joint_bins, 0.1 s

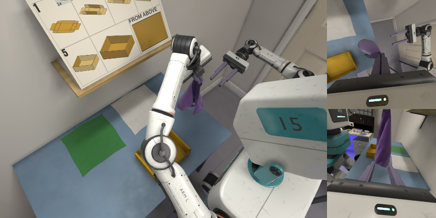R joints 75 81 -77 74 -22 92 -93, 431 -360 202, 8 94 -34, 100 -8 0, 48. L joints 119 -5 -79 54 -57 89 55, 434 -167 366, -4 -47 -88, -22 -86 46, 2. Torso joints 293. Base. Camera 183 332 969, 36 -41 -84, -73 -69 2

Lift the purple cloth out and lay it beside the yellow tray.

128 128 128 128 128 128 128 97 130 128 125 128 130 127 150 0 128 128 128 128
